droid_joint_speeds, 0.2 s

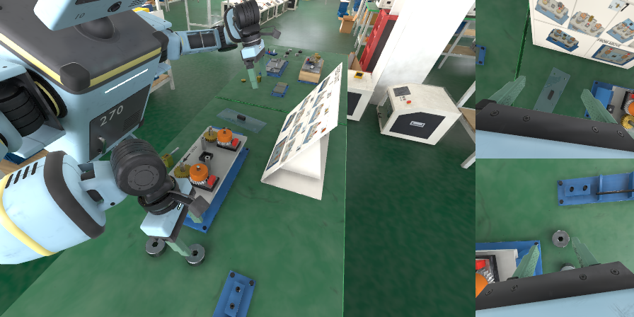R joints 119 60 -84 116 -101 82 47, 518 -275 94, 27 6 -96, 17 -99 -1, 65. L joints 108 63 -51 121 -97 106 53, 480 320 197, 31 0 -95, 1 -100 0, 110. Torso joints 346. Base. Camera 683 -446 533, -25 68 -69, 93 36 2

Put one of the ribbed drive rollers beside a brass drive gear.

[-0.01, 0.05, -0.15, -0.09, -0.06, -0.12, -0.06, 0.38, -0.02, 0.00, -0.01, 0.01, -0.02, -0.02, 0.01, 0.00, 0.010, 0.000, 0.000, 0.00]
